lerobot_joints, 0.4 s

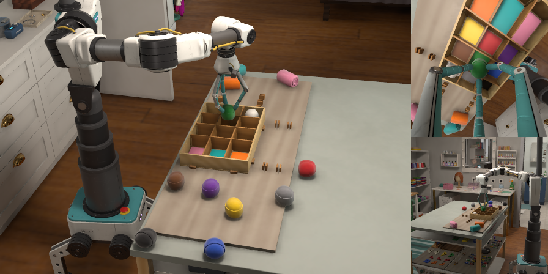R joints 107 33 -110 93 -79 77 66, 532 -76 123, 0 1 -100, -99 15 0, 37, tips 0 -25 198, 21 13 198, -22 12 199. Torso joints 325. Base. Camera 668 -1788 1158, -11 82 -56, 99 10 -4
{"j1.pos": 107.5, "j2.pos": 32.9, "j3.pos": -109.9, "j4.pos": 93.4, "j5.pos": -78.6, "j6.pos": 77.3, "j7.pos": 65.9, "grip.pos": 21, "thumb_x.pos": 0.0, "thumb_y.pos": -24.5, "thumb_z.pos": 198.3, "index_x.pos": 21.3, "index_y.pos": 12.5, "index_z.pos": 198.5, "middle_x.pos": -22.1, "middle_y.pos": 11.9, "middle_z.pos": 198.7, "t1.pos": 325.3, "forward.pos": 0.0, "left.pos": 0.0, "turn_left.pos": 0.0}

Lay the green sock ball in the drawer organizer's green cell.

{"j1.pos": 105.7, "j2.pos": 32.5, "j3.pos": -110.7, "j4.pos": 93.3, "j5.pos": -80.2, "j6.pos": 75.7, "j7.pos": 66.2, "grip.pos": 13, "thumb_x.pos": -1.0, "thumb_y.pos": -15.5, "thumb_z.pos": 196.3, "index_x.pos": 11.7, "index_y.pos": 6.7, "index_z.pos": 196.0, "middle_x.pos": -9.6, "middle_y.pos": 4.7, "middle_z.pos": 194.7, "t1.pos": 325.3, "forward.pos": 0.0, "left.pos": 0.0, "turn_left.pos": 0.0}
